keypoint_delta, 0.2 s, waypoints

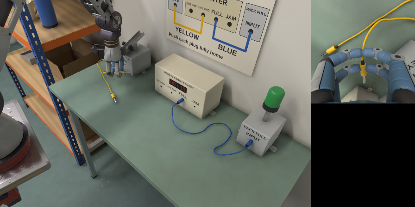R -179 637 883, 0 100 0, 10 0 100, 0, tips 18 -7 130, 18 5 130, -18 11 129, -18 -12 129. Camera 693, -1 68 74, 100 1 0

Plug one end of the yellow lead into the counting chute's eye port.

R484501512503500502491500501t500514490i500479483m500480487r500521487
